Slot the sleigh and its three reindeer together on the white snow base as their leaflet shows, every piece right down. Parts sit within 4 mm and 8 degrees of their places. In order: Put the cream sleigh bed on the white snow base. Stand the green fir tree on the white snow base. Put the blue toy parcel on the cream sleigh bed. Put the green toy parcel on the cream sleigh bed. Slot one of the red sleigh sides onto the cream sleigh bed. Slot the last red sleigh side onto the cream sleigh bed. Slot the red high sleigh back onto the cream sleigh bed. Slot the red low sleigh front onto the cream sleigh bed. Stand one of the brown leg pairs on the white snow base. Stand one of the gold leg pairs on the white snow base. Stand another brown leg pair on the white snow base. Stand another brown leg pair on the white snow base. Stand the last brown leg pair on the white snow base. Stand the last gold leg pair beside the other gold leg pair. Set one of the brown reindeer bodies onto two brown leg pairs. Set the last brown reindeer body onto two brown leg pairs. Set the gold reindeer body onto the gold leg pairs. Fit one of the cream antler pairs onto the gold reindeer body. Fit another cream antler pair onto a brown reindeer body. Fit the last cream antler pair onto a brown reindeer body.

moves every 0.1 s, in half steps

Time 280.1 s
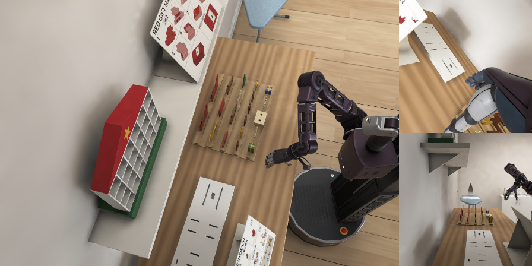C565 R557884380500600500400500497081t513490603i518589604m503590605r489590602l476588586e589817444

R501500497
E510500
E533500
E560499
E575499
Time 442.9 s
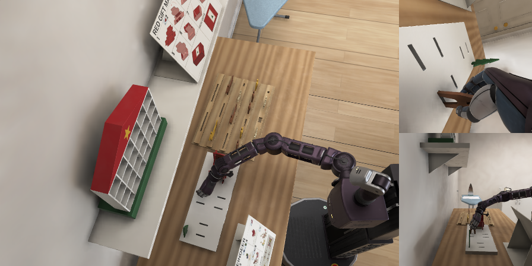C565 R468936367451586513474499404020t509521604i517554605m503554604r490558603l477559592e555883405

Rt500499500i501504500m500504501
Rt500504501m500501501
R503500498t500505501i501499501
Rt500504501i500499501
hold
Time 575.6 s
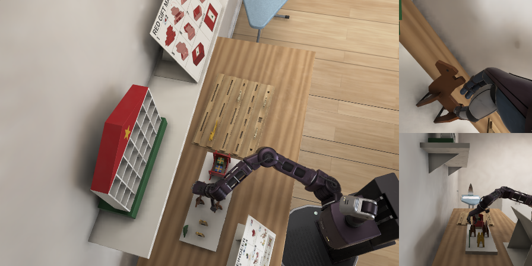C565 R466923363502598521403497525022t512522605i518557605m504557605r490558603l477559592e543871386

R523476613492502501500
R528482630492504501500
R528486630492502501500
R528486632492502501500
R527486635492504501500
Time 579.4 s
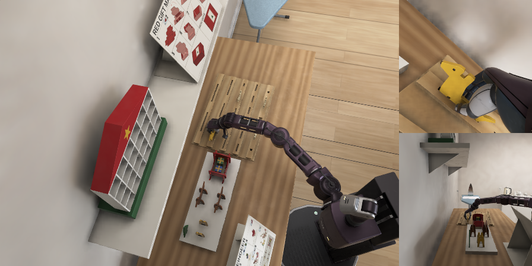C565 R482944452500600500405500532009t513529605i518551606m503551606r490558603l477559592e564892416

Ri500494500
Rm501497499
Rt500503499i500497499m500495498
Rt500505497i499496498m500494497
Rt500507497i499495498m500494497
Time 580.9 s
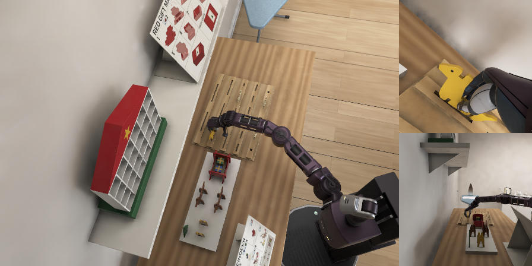C565 R482937451500600500405500532003t510531605i518547606m502547606r490558603l477559592e565890417

R500414489t500510497i500494498m502494497
R498404465500498500500
R496402436e511460502
R492422407t499503498i499500499m500499499
R489442387t500504497i498503500m500498499
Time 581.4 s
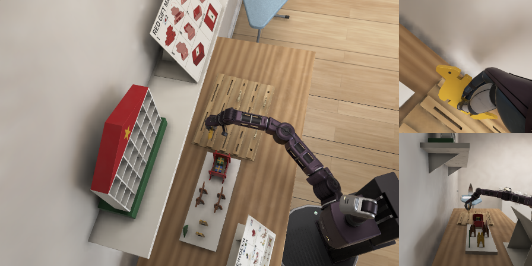C565 R481915440500600500405500531002t510531605i518546606m503547606r490558603l477559592e567882417

R486468378t500506496i498504500m500497499
R486480371t501508495i499501499m500495498
R484488368t501509496i500497498
R485488369t501509498i501494498m501493497e479472476
R485488369
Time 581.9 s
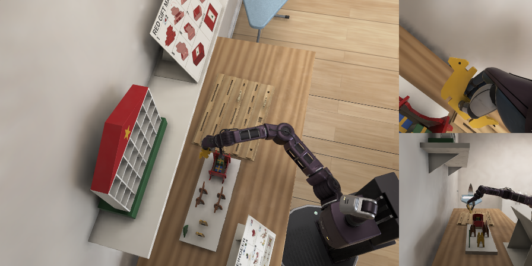C565 R477910408500600500405500531002t510533603i517549605m503547606r490558603l477559592e564877414

R487488371500498500500
R487490371
R486490371
R485490369e456466437
R485490369
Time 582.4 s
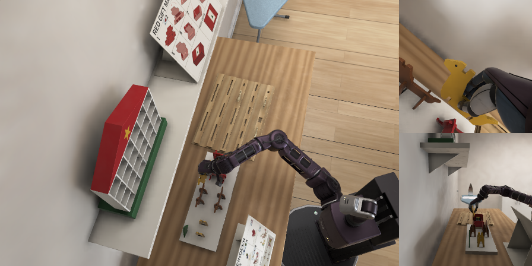C565 R472908376500600501405500531002t511533604i518548605m504546606r490558603l477559592e554869402

R486488371498498501500
R487488371
R487490369
R487492371e463480403
R486500371e472476393
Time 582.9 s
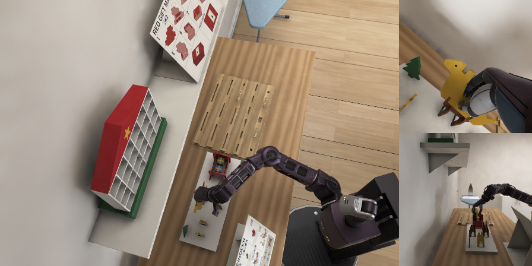C565 R468905343501600500405500530002t511533604i518548605m504546606r490558603l477559592e543864380

R487510375e474488392
R489532393e476510409
R493552415500498500500e479526431
R497560450e484528461
R500552477
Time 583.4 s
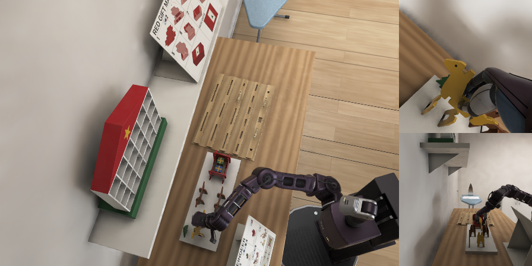C565 R465915318501600501404501529002t511533604i518548605m504546606r490558603l477559592e538866359

R502532495
hold
hold
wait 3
R502498499
R503498501
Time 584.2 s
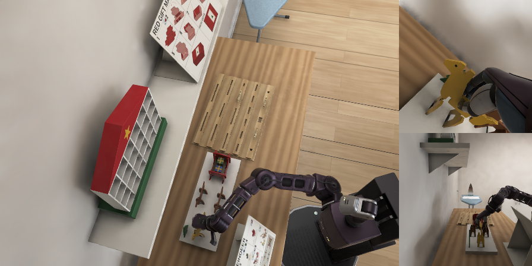C565 R465919318501600500404500529002t511533604i518548605m504546606r490558603l477559592e537868359

hold
R502498499
hold
hold
R507486508
R512476521
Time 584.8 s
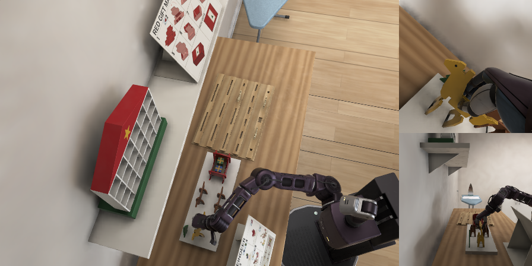C565 R465918319501600500404501529002t511533604i518548605m504546606r490558603l477559592e537867360

R519478548
R527492569
R530508576
R527520569e521500569
R517530543e513504542
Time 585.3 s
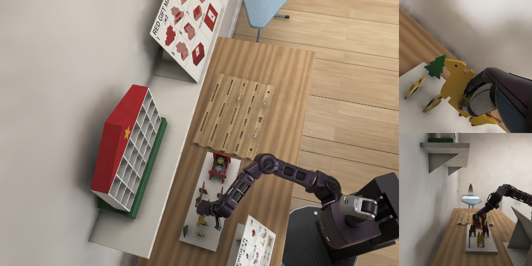C565 R471918335500600500404500529002t511533604i518548605m504546606r490558603l477559592e541865376

R508534516
R502524499
R500510494
R501500491
R500496489
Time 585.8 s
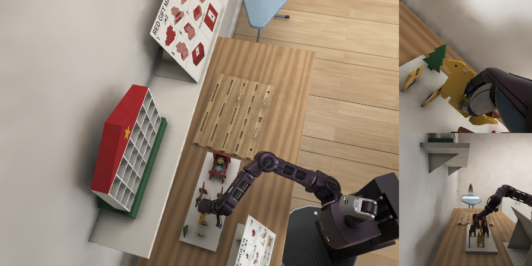C565 R472923336501600500404500529002t511533604i518548605m504546606r490558603l477559592e541867378

R500498489
R499498492
hold
hold
R504498501
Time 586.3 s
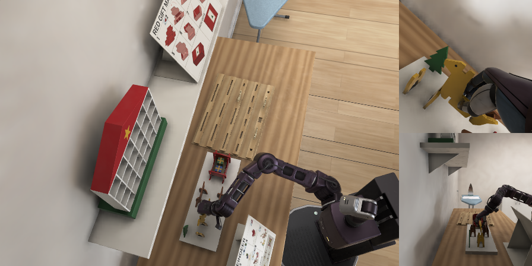C565 R471923335501600500404501529002t511533604i518548605m504546606r490558603l477559592e541867376

R506498504
R504492505
R503484501
R502476499
R504474499
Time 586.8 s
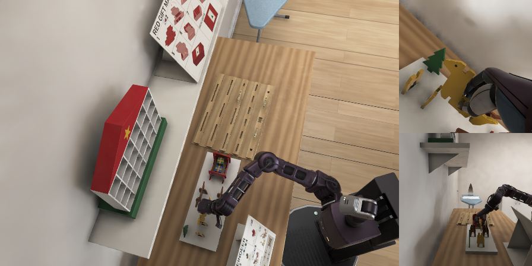C565 R471920336500600500404500529002t511533604i518548605m504546606r490558603l477559592e541866377

R504482499
hold
hold
hold
R502494499
R502480499e500480500
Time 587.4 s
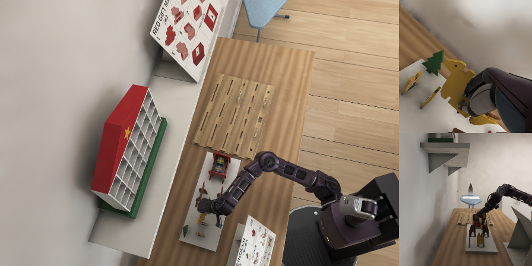C565 R472918336501600500404501529002t511533604i518548605m504546606r490558603l477559592e542865377

R502462499e500460500
R503450497e500450500
R503450497e500452500
R502454499e500454500
R502466499e501466502
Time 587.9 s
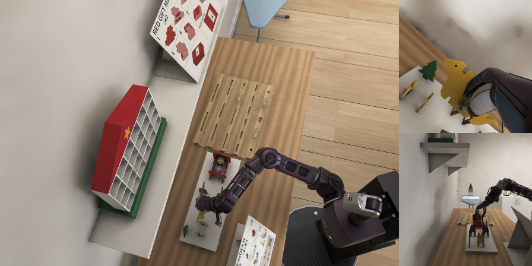C565 R471906336501600500404500529002t511533604i518548605m504546606r490558603l477559592e542854377

hold
hold
hold
hold
R498504484499498504500
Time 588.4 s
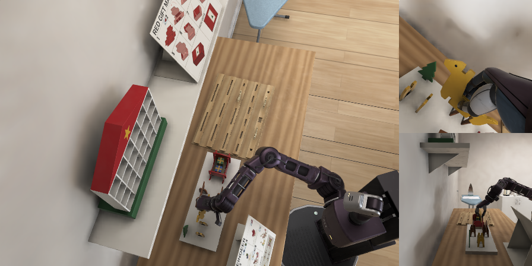C565 R471905335500600500404500529002t511533604i518548605m504546606r490558603l477559592e542852377

R493512469499496509500
R486522450500494513500
R482530438499492515500
R483536434497492516500
R485538440497492516500
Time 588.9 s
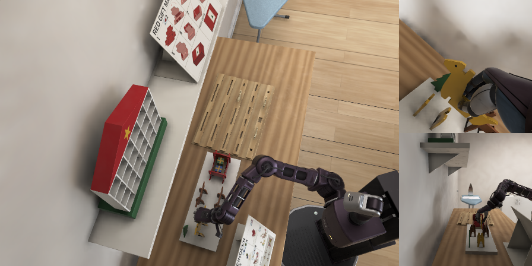C565 R467913322489599499403490523002t511533604i518548605m504546606r490558603l477559592e538856369

R489538457498494511500
R496534476498496507500
R499522492
R501506497501500502500
hold
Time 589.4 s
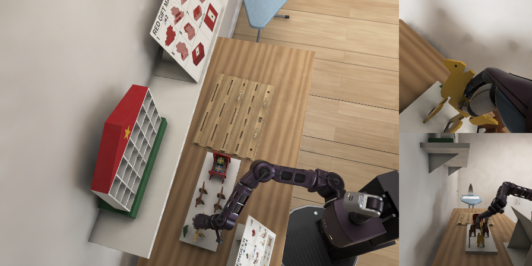C565 R465919318485599498403486521002t511533604i518548605m504546606r490558603l477559592e536860365

hold
hold
R502510499
R501524497499498498500
R501530497
R501526497
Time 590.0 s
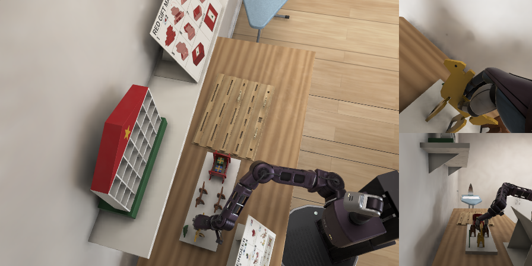C565 R465923317486599498403486520002t511533604i518548605m504546606r490558603l477559592e535863365

R504516499
hold
R502498499
hold
hold
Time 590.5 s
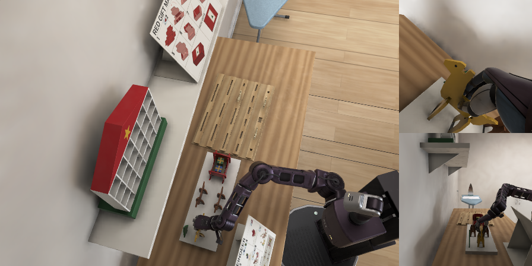C565 R465925317486599498403486520002t511533604i518548605m504546606r490558603l477559592e535864365

hold
hold
hold
R503500497
R501502497
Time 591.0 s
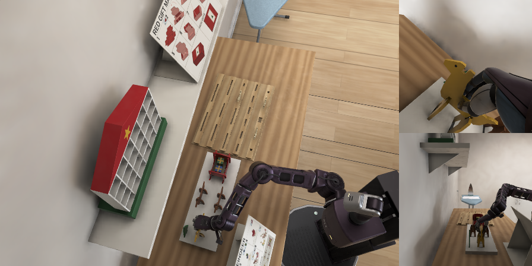C565 R465925317486599498403486520002t511533604i518548605m504546606r490558603l477559592e535864365

R502502499
R502502499
R504506499
R504508499
R504508499
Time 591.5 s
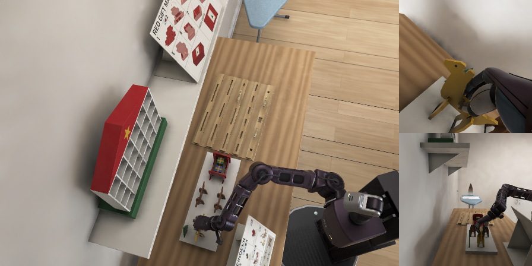C565 R465927317486599498403486520002t511533604i518548605m504546606r490558603l477559592e535865364

R502508499
R502508499
R501506497
R501506497
R504508499
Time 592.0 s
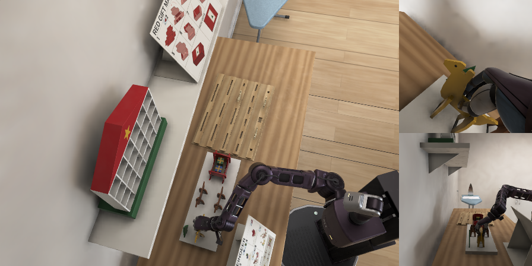C565 R465929317486599498403487520002t511533604i518548605m504546606r490558603l477559592e534866364

R504508499
R502506499
R502502499498500501500
Rm499499500
Rm499499499
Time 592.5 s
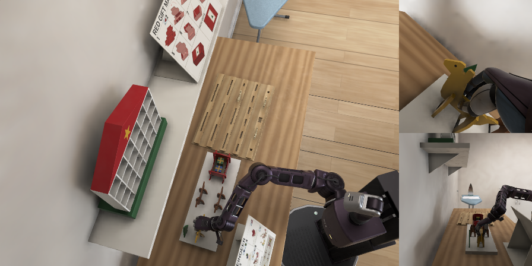C565 R465930317485599497403486520002t511533604i518548605m504547606r490558603l477559592e534867365

Rm498498498
Rm499496497
Rt499494500i500506500m499505499
Rt498484499i500508500m501509499
Rt498483498i499508499m503509499
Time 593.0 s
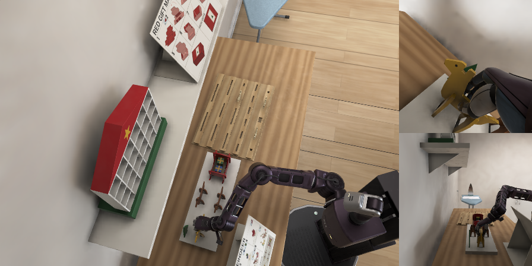C565 R465931317486599497403487520011t510528604i518552605m502551604r489558603l477559592e534867365

Rt498488499i500507500m502508501
Rt500499501i500502500m501503501
Rt500504502m499500501
Rt501505501
Rm500499500
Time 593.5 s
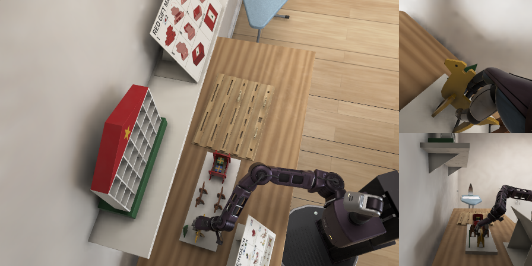C565 R465931317486599497403486520024t508521604i517557605m503557605r490558603l477559592e534867365

hold
hold
R501490497t504499501
R501480497
R504472499
R504472499t501500500
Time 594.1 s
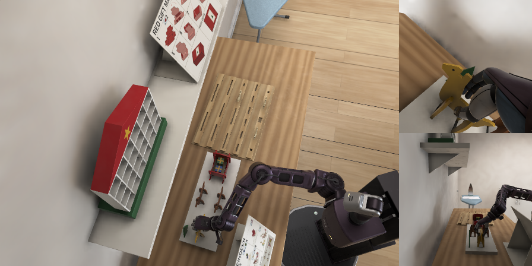C565 R465928317486599497403486521023t512521605i517557605m504557605r490558603l477559592e534866365

R502480499
hold
hold
hold
hold
R504494499e501488496
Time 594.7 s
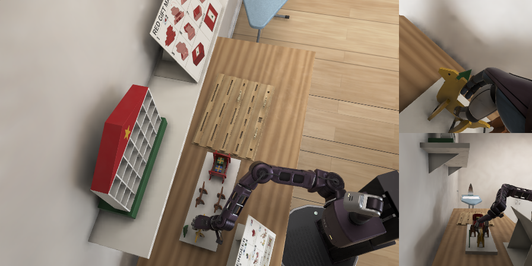C565 R465925317486599497403486521023t513521605i517557605m504557605r490558603l477559592e535865365

R504486499e501480496
R501474497e501474497
R501464497e500470500
R502454499e500462500
R504450499e501458502
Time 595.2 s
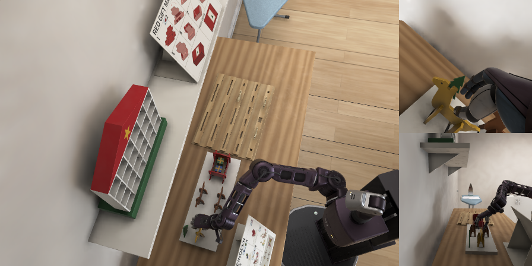C565 R465917317485599497403486520023t513521605i517557605m504557605r490558603l477559592e535858365

R504454499e500460500
R502462499e500464500
R502466499e500468500
R502468499e498470501
R504460499e500462500
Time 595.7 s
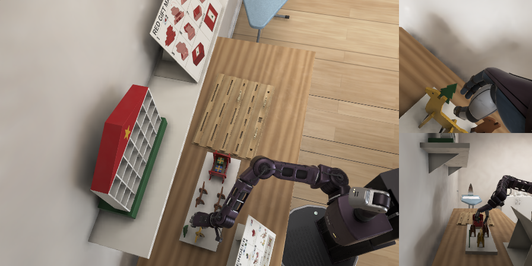C565 R465908317486599497403487520023t513521605i517557605m504557605r490558603l477559592e535848365

R504460499e500462500
R503464497e499466498
R501466497e497468499
R502460499e500460500
R502460499e500460500
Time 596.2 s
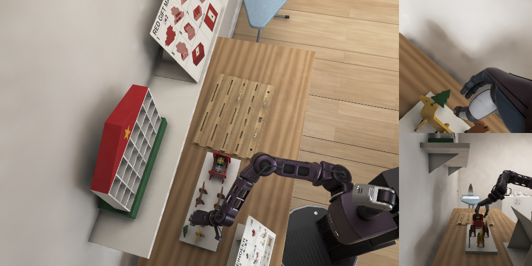C565 R465898317485599497403486521023t513521605i517557605m504557605r490558603l477559592e535838365

R504458499e500462500
R504462499e498466501
R502458499e500462500
R502462499e500464500
R503464497e500466500
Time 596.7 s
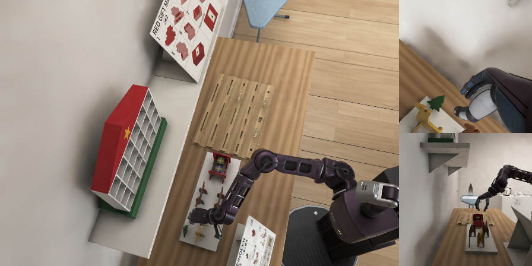C565 R465888317485599497403486521023t513521605i517557605m504557605r490558603l477559592e535829365

R503464497e498466501
R504458499e500458500
R502458499e500460500
R504460499e500462500
R502460499e500464500
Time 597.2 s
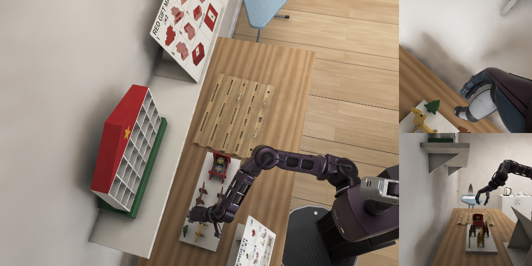C565 R465879317485599497403486520023t513521605i517557605m504557605r490558603l477559592e535819365

R502464499e500466500
R504466499e500468500
R503468497e498468501
R503460497e498462501
R502456499e500456500
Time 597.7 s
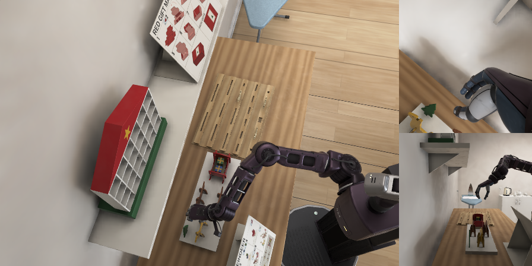C565 R465869317486599497403486520023t513521605i517557605m504557605r490558603l477559592e535810365

R504456499e500458500
R504464499e500464500
R504474499e497470499
R502486499
hold
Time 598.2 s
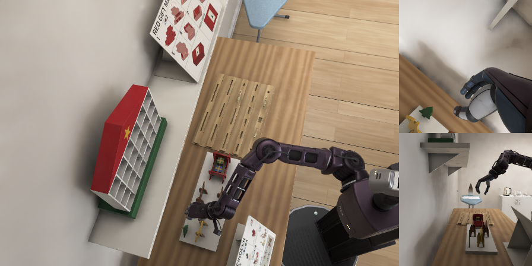C565 R465863317486599497403487521023t513521605i517557605m504557605r490558603l477559592e535801365

hold
hold
hold
R514504514504500499500
R525516534508502497500e503510533
R536528559511502496500e507518555
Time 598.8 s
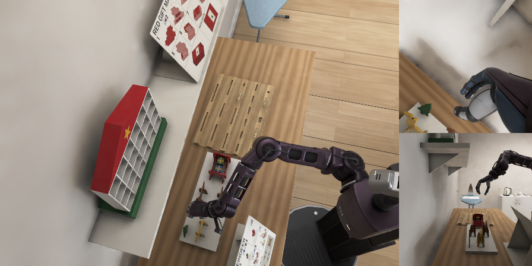C565 R467865320486599499403487521023t513521605i517557605m504557605r490558603l477559592e535802368

R546538575513502495500e512516564
R553546589515504495500e517510566
R559550594517504494500e522508567
R560552597519504493500
R560552597518504491500
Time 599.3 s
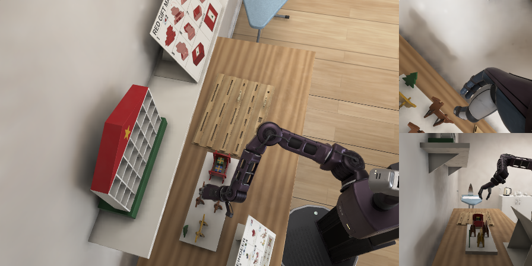C565 R480876344491599513403488521023t513521605i517557605m504557605r490558603l477559592e540806385

R561552599518504491500
R562554601518504491500e535532568
R561552599518504491500e539534567
R559552600518504491500e542534564
R561552599518504491500e544542558
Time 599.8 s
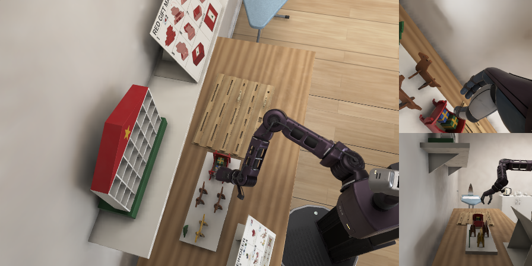C565 R495890370499596528403492523023t513521605i517557605m504557605r490558603l477559592e549813401

R561554599519504493500e551546560
R561554599519504493500
R559554600518504491500
R557552599518504491500e559538545
R559554600518504491500e562542543
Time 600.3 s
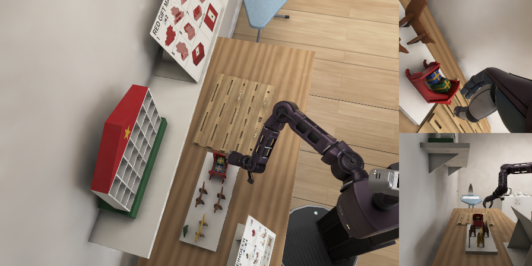C565 R510904396506590543403495525023t513521605i517557605m504557605r490558603l477559592e562823415

R560552602519504493500e555528535
R559552600519504493500e546522526
R559552598518504491500
R559552598516504492500
R559554600516504492500
